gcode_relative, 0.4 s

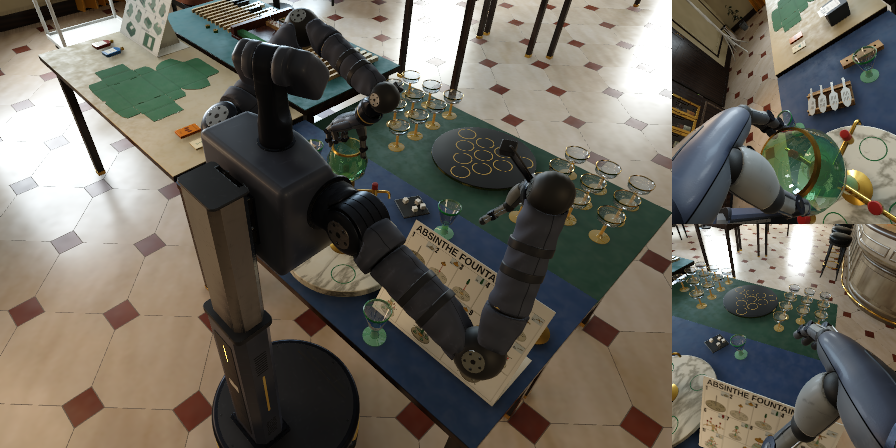R 329 -391 521, 0 50 -87, 100 0 0, 96, tips 15 -33 110, 21 126 110, 4 127 111, -13 127 107, -30 122 87. L 343 78 408, 0 0 -100, 22 -97 0, 84, tips 14 2 125, 24 -97 126, 6 -97 125, -10 -43 56, -22 -42 51. Base. Camera -445 -698 1193, 50 52 -70, 73 -68 2

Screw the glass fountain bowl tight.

T2 G91 G1 X0.6 Y-0.1 Z0.1 A-0.2 B-0.1 C-9.8 S69.1
